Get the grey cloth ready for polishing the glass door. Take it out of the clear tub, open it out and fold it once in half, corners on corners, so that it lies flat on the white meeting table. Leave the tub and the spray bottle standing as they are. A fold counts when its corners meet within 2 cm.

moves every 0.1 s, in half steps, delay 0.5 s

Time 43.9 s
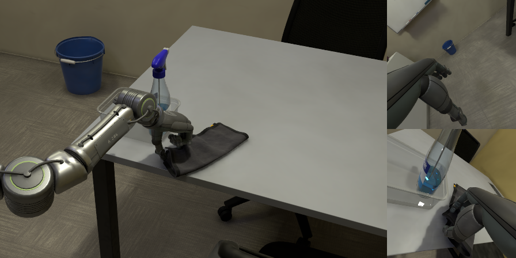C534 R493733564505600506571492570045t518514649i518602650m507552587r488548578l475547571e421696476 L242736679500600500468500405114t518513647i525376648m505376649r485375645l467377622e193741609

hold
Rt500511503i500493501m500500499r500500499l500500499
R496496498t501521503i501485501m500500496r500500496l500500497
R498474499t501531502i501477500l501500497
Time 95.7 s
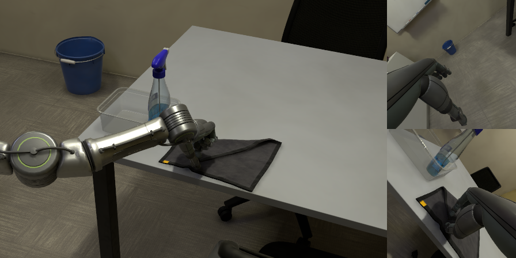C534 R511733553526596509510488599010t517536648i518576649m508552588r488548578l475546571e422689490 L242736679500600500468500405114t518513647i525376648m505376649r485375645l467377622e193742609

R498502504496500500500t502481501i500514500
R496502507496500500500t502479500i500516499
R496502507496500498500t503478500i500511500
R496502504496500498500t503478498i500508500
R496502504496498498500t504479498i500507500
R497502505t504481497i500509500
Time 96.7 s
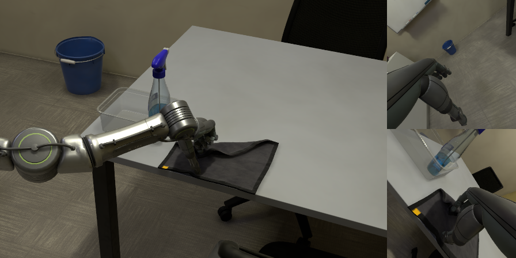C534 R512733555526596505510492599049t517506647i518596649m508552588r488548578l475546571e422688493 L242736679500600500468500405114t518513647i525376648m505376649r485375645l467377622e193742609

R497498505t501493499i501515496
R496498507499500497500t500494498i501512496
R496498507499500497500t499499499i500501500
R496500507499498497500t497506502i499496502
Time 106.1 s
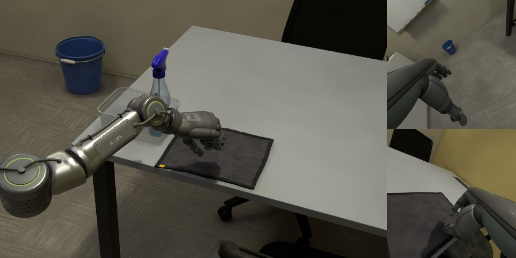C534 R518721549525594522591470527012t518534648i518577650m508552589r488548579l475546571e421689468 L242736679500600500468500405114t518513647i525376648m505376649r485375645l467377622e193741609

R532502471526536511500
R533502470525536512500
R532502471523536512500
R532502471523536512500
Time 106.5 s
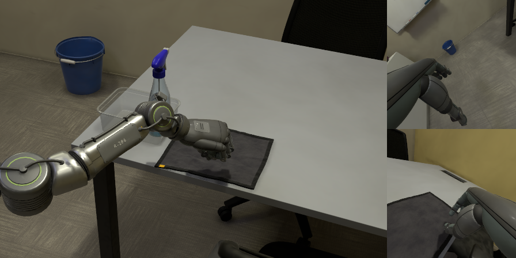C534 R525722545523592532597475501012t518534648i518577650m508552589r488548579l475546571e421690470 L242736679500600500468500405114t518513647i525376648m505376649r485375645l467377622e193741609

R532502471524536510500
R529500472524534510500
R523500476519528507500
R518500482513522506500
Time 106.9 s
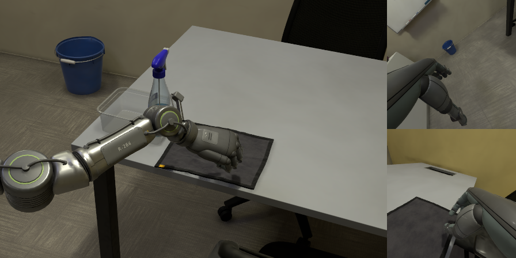C534 R531723540525588541596484476012t518534648i518577650m508552589r488548579l475546571e422690474 L242736679500600500468500405114t518513647i525376648m505376649r485375645l467377622e193742609

R508498488507512504500
hold
R497496496
hold
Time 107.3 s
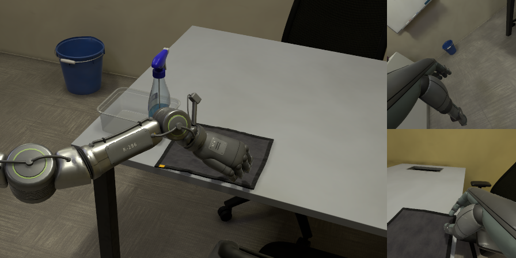C534 R537723535528583549589496455012t518534648i518577650m508552589r488548579l475546571e422690480 L242736679500600500468500405114t518513647i525376648m505376649r485375645l467377622e193742609

hold
hold
hold
R496496500
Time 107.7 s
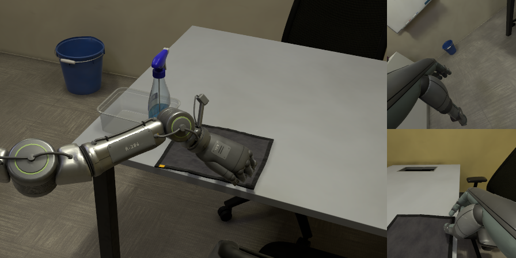C534 R539724534530581550586500449012t518534648i518577650m508552589r488548579l475546571e422689483 L242736679500600500468500405114t518513647i525376648m505376649r485375645l467377622e193742609

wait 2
R498510499501500498500
R501524498500500496500
R503538495500500496500
R504540496501498494500
R503538495
R502532496500498496500
R499520497
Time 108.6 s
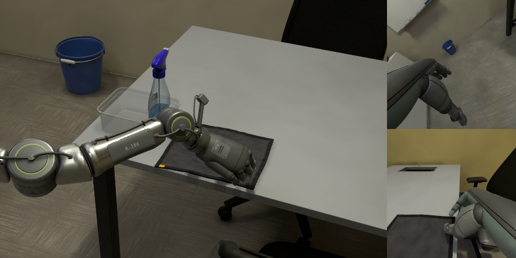C534 R540724534530581550586500449012t518534648i518577650m508552589r488548579l475546571e422689484 L242736679500600500468500405114t518513647i525376648m505376649r485375645l467377622e193741609

R499508497
hold
hold
hold
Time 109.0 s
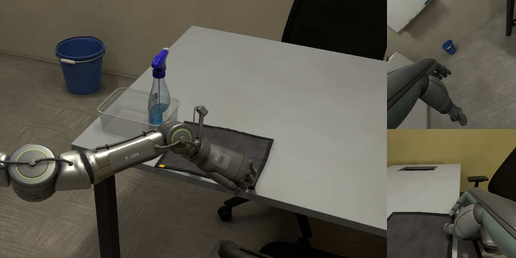C534 R541731534532580551586498449012t518534648i518577650m508552589r488548579l475546571e421693484 L242736679500600500468500405114t518513647i525376648m505376649r485375645l467377622e193741609

R496502498t499504500i500495500
Rt499506500i500494500
R496504498i501493500
Rt499505500i501493500
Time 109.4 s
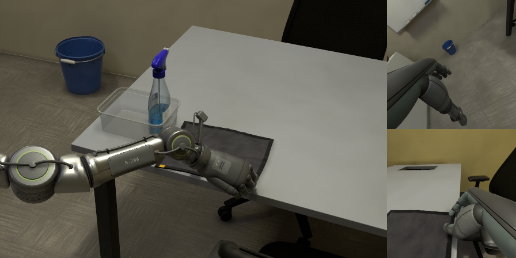C534 R541734533533580551586497450012t519534648i518577650m508552589r488548579l475546571e421695485 L242736679500600500468500405114t518513647i525376648m505376649r485375645l467377622e193741609

Rt498505500i501493500
Rt498505500i501493500
Rt498505500i501493499
Rt498506499i501492498
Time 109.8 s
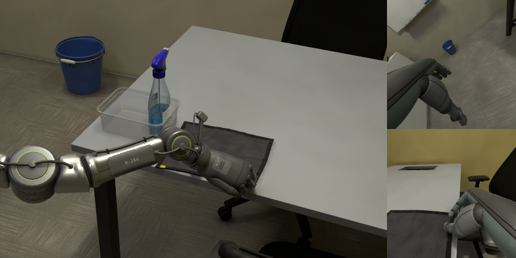C534 R541734533533580551586497450006t519538648i518572650m508552589r488548579l475546571e421695485 L242736679500600500468500405114t518513647i525376648m505376649r485375645l467377622e193742609

Rt498507499
R497500501t498511497i501489497m500500499r500500499l500500499
R493486501t500526490i504474489m500500496r500500497l501500497
R486468502498500499500t503540480i508459478r500500496
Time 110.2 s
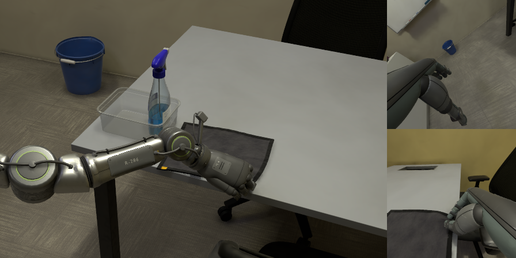C534 R541734533533580551586497450000t520543649i520565650m508552589r488548579l475546571e421695485 L242736679500600500468500405114t518513647i525376648m505376649r485375645l467377622e193742609

R472440506495498502500t504544477i509457475m500500496l501501497
R456418512487494507500t503540480i508460478m500500496r500500497l501501497
R439414519479490512500t504544477i509457474m500500496r500500497l501501497
R426424523472486515500m500500496r500500497l500500497
R418438526469484518500m500500496r500501497l500500497
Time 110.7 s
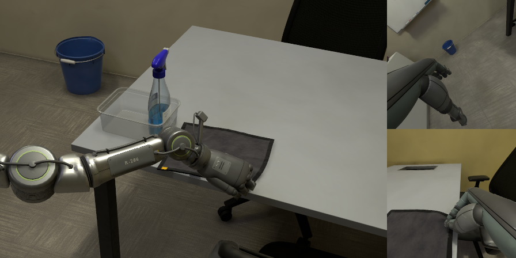C534 R541734534532580551586497450000t520544649i520562650m508552586r488548577l475547569e421695483 L242736679500600500468500405114t518513647i525376648m505376649r485375645l467377622e193742609

R413450526466484519500m500500496r500501497
R411466527464484518500m500500497r500501497l500501497
R410484529464484518500m500501497r499501497
R412506530465482516500
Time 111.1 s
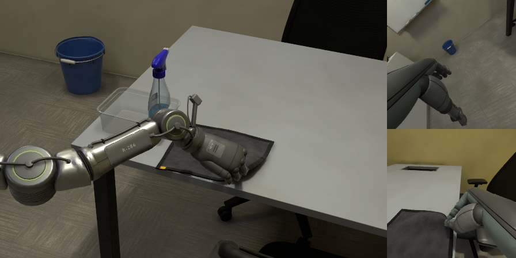C534 R533721536528585544588496453000t520545649i520562650m508552581r488548573l475548566e422689478 L242736679500600500468500405114t518513647i525376648m505376649r485375645l467377622e193741609

R413522531468484515500i509457475m500501499r499501498l500501499
R415536527469484513500r500502499
R420544527471486513500r500502499
R431550522479490512500
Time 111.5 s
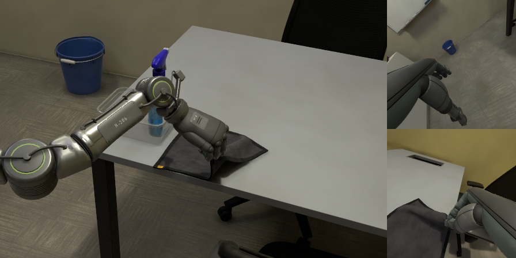C534 R520715540516594530592497460000t520545649i520562650m508552577r489549570l475548563e423686478 L242736679500600500468500405114t518513647i525376648m505376649r485375645l467377622e193741609

R443552516485494508500
R454550511491496504500
R464544509
R478528505
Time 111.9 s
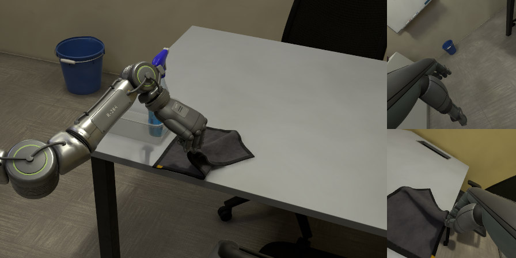C534 R505718544506599512595498470000t520545649i520562650m508553575r488550567l474549561e422689482 L242736679500600500468500405114t518513647i525376648m505376649r485375645l467377622e193741609

R487512503499498502500
hold
hold
hold
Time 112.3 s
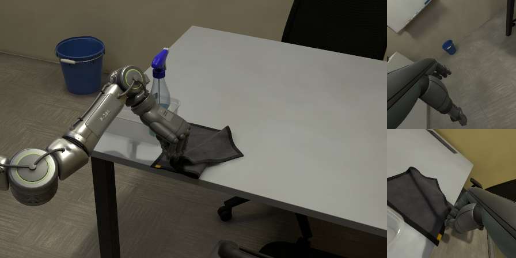C534 R494728548501600501597499474000t520545649i520562650m508553575r488551567l474549561e421697484 L242736679500600500468500405114t518513647i525376648m505376649r485375645l467377622e193741609

hold
hold
hold
R499498497
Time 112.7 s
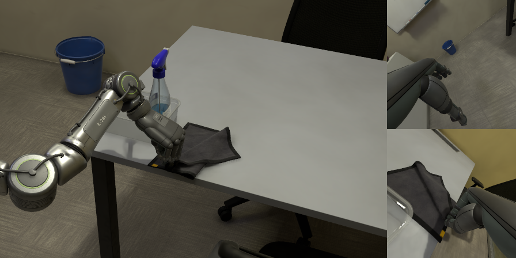C534 R491731548501600500597499475000t520545649i520562650m508553575r488551567l474549561e420699483 L242736679500600500468500405114t518513647i525376648m505376649r485375645l467377622e193741609

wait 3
Rt504542478
Rt502529486i506472485m500500503r500499502l501499502
Rt499501497i500504499m500498508r500498507l501499504
Rt498481500i499522500m500499508r500498506l501498508
Rt498477500i499525499r500498508
Rt498479501i498525499m500500503r500499506l500499505
Rt500492500i499516498m500500503r500499503
Rt500499500i499509499m500500505r500500502
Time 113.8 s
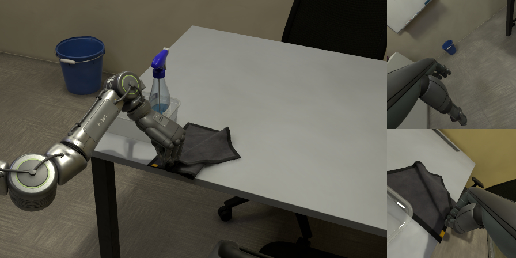C534 R492732548500600500597500476000t520545648i520562650m508553576r488551567l474549561e420699484 L242736679500600500468500405114t518513647i525376648m505376649r485375645l467377622e193741609

Rl500500501
Rt500501500i500496501
Rt500501500i500493501
Ri500493501
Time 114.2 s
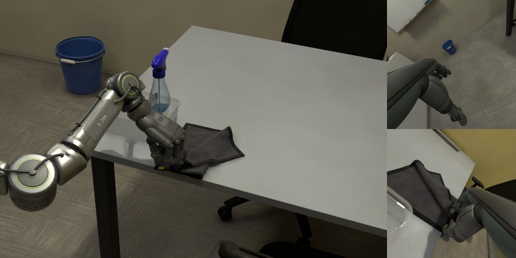C534 R492732548500600500597500476029t518523648i518590648m508552584r488548578l475547570e420699483 L242736679500600500468500405114t518513647i525376648m505376649r485375645l467377622e193741609

Ri500495501
Ri500496501
Rt500498500i500499500
R501482498t500494500i500505500
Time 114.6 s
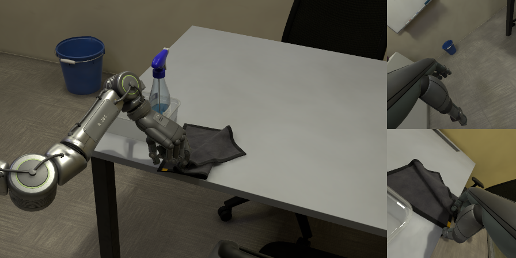C534 R492732548500600500597500476032t518524648i518594648m508552589r488548579l474547571e420699483 L242736679500600500468500405114t518513647i525376648m505376649r485375645l467377622e193741609

R505460498t500491500i501510500
R512440499500494500500t500492500i500511500
R517432502498486499500i500506500
R521444508497476496500
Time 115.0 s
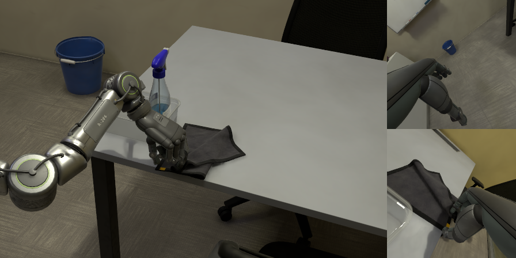C534 R492732548500600500597500476027t518524648i518587650m508552589r488548579l474547571e420699483 L242736679500600500468500405114t518513647i525376648m505376649r485375645l467377622e193741609

R521468512496468496500
R519488516496462496500i500499500
R518498518496460496500
R518496518496460496500
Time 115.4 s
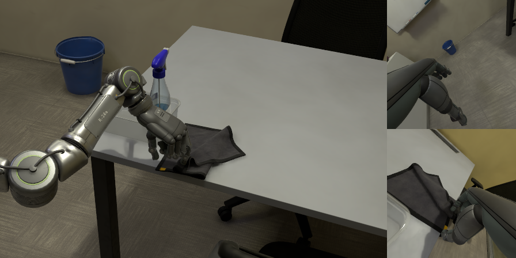C534 R493727548500600500597500476040t518516648i518596649m508552589r488548579l474547571e421697484 L242736679500600500468500405114t518513647i525376648m505376649r485375645l467377622e193741609

R517496515496458496500
R517496515497458496500
R517498515497458496500
R516498517496458496500
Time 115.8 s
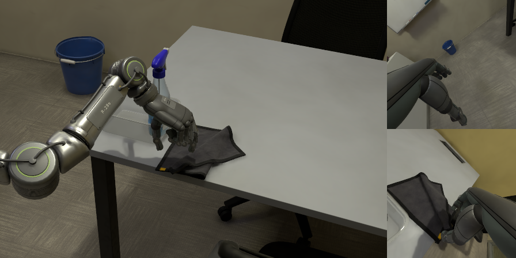C534 R497720551502600497600498497043t518514648i518598649m508552589r488548579l474547571e422692485 L242736679500600500468500405114t518513647i525376648m505376649r485375645l467377622e193742609

R518496518496458496500
R517496520496458494500
R518496518498458495500
R516498517496458496500
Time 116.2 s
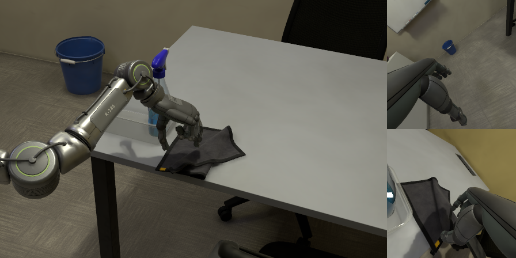C534 R501720553505600495598496520043t518514648i518597649m508552589r488548579l474547571e422691485 L242736679500600500468500405114t518513647i525376648m505376649r485375645l467377622e193741609

R517498515496458496500
R516496517496458496500
R516498517496458496500
R516498517496460496500
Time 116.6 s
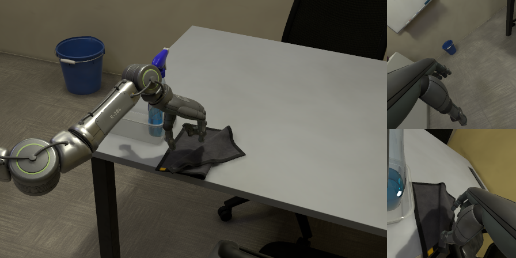C534 R504720557508599494589496545043t518514648i518597649m508552589r488548579l474547571e422690486 L242736679500600500468500405114t518513647i525376648m505376649r485375645l467377622e193742609

R517498515496462496500
R513496513497468496500
R509496509497474496500
R504496506499484497500
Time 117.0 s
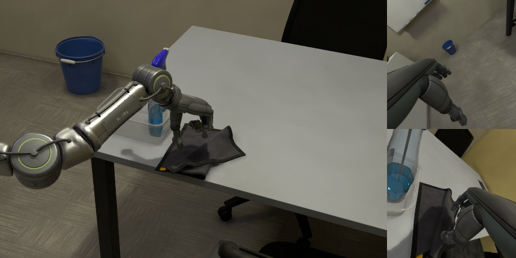C534 R508720560512599493575495566043t518514648i518597649m508552589r488548579l474547571e422689490 L242736679500600500468500405114t518513647i525376648m505376649r485375645l467377622e193742609

hold
R498496499
hold
R496496498500500500500
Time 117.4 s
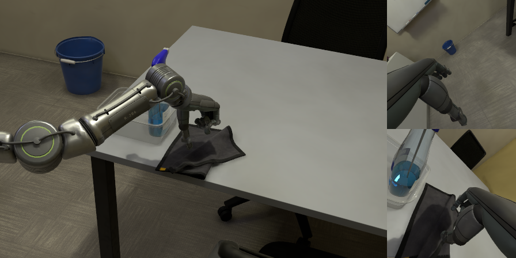C534 R512720563515599494555496583043t518514648i518597649m508552589r488548579l474547571e422684501 L242736679500600500468500405114t518513647i525376648m505376649r485375645l467377622e193742609

hold
hold
hold
hold
hold
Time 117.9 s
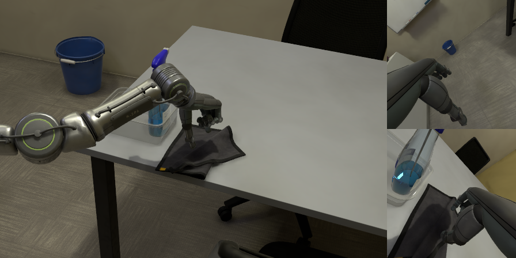C534 R513720564517598495551496586043t518514648i518597649m508552589r488548579l474547571e421683502 L242736679500600500468500405114t518513647i525376648m505376649r485375645l467377622e193742609

R495496497
hold
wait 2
R500512500499500497500
R504526502496500496500
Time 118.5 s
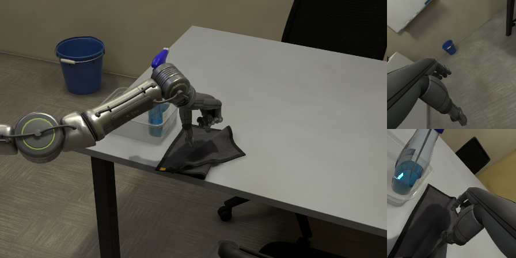C534 R513720564516599494551496586043t518514648i518597649m508552589r488548579l474547571e421683503 L242736679500600500468500405114t518513647i525376648m505376649r485375645l467377622e193742609

R505540503495500493500
R505542503495500493500
R505542503495500493500
R505538503496500494500
R501524503
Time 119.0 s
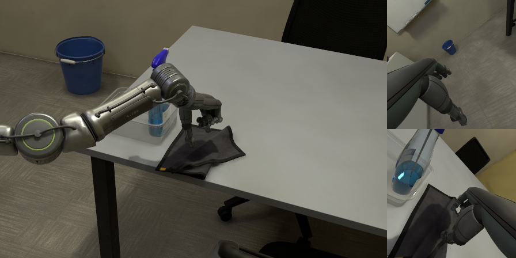C534 R513721564517598494551496586043t518514648i518597649m508552589r488548579l474547571e421684502 L242736679500600500468500405114t518513647i525376648m505376649r485375645l467377622e193741609

R498510499499500497500
R496500498
hold
hold
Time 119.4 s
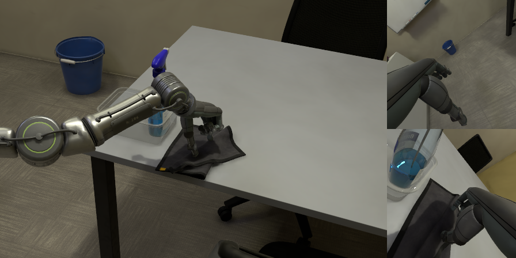C534 R515729565520597491551498586043t518514648i518597649m508552589r488548579l474547571e421687504 L242736679500600500468500405114t518513647i525376648m505376649r485375645l467377622e193742609

hold
R496498496500504500500
R495500493501508503500i500501499
R495500488501516503500
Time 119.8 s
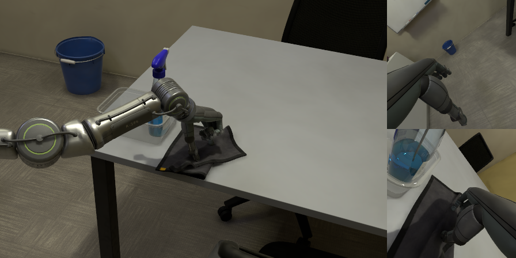C534 R515732565522597490551498586043t518514648i518597649m508552589r488548579l474547571e420689505 L242736679500600500468500405114t518513647i525376648m505376649r485375645l467377622e193741609

R492498485503520504500
R491498482504526504500
R490498479504530504500t501499500
R489500477504532504500i500500501
R489498477506534505500
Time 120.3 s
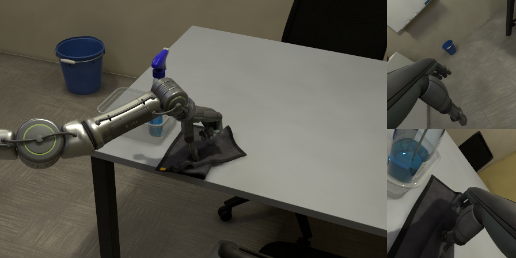C534 R515732565521597489552498585042t518514648i518597649m508552589r488548579l474547571e420689505 L242736679500600500468500405114t518513647i525376648m505376649r485375645l467377622e193742609

R490498475506534505500i500499501
R489498477506534505500t501498500
R489500477506532505500
R489500477504530504500
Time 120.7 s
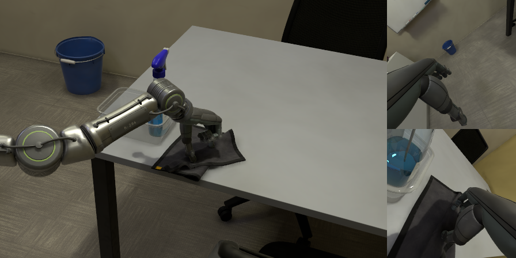C534 R514732562517598488564498577043t517515648i518598648m508552589r488548579l474547571e421692501 L242736679500600500468500405114t518513647i525376648m505376649r485375645l467377622e193741609

R490500479505528503500
R491500482505524503500i500499500
R493498487504518502500t501498501
R495500488502512501500
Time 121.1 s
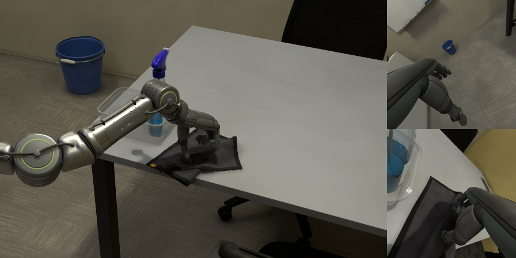C534 R512732558511599489580497560043t518514648i518598650m508552589r488548579l474547571e421694494 L242736679500600500468500405114t518513647i525376648m505376649r485375645l467377622e193741609

R496500494i499499499
hold
Rt501498500
Ri500501500
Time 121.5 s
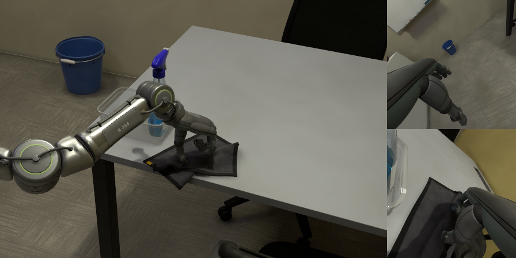C534 R511732555508599491588497547043t518514648i518598650m508552589r488548579l474547571e421695491 L242736679500600500468500405114t518513647i525376648m505376649r485375645l467377622e193741609

R496500498500500500500
R496492498t500501500i501497501
R496470498t500506500i501493501
R502454496499496497500t499509500i500490500
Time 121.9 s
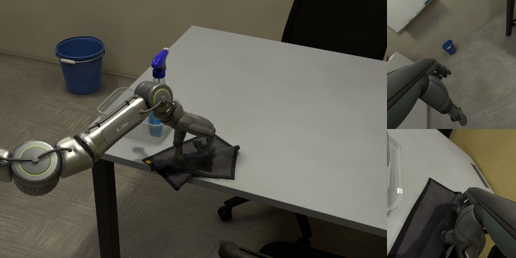C534 R510732554507599491591497542042t518514649i517596649m508552589r488548579l474547571e421695491 L242736679500600500468500405114t518513647i525376648m505376649r485375645l467377622e193741609

R507450495496486494500t500511500i500489500
R513462491492476489500t500511500i500489500
R519478489490470484500t500511500i500494500
R521490488488466483500t500504500i500494500
R521496488489464481500t500504500
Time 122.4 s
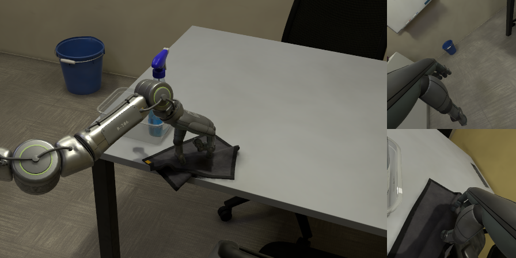C534 R511729554507599491590497543035t518519648i518590650m508552589r488548579l474547571e421693491 L242736679500600500468500405114t518513647i525376648m505376649r485375645l467377622e193742609

R521498488487464480500t501511497i502487497m500500498r500500499l501500499
R521500486487464480500t500503499i500499499m499500500r500501500l501500500
R521500486487464482500i499502500r500501500
R521498486488464483500t499496501m500500501r500500501
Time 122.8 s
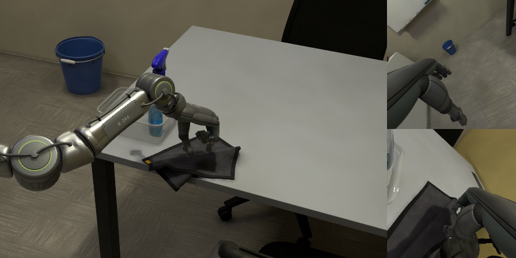C534 R514724553517598487582494557017t518531649i518581650m508552589r488548579l474547571e422691489 L242736679500600500468500405114t518513647i525376648m505376649r485375645l467377622e193741609

R522498487488462483500
R523498485487462480500
R522498487487464480500
R521500486487464480500r500500499
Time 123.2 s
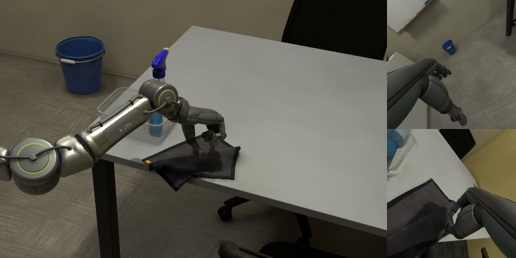C534 R519725551529594485568491573009t518536647i519574648m507552588r488548578l475547571e422691487 L242736679500600500468500405114t518513647i525376648m505376649r485375645l467377622e193741609

R521498486488464483500
R521500486488464483500
R518498487490468484500
R515498487491474487500
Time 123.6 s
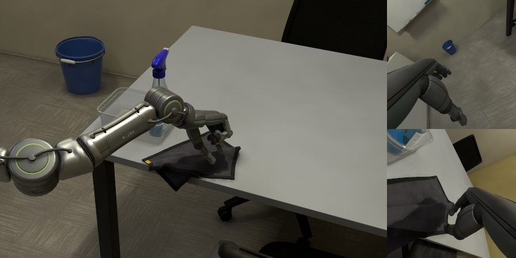C534 R524725548544589486546492589013t518533648i518577649m508552589r488548579l475547571e422690485 L242736679500600500468500405114t518513647i525376648m505376649r485375645l467377622e193741609

R510498489494482490500
hold
hold
hold
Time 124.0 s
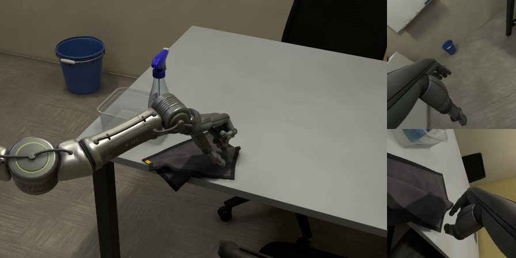C534 R529725546554583490527494596013t518533648i518577649m508552589r488548578l475547571e422689485 L242736679500600500468500405114t518513647i525376648m505376649r485375645l467377622e193741609

hold
R497510501500498500500
R497522501
R499534502499498497500
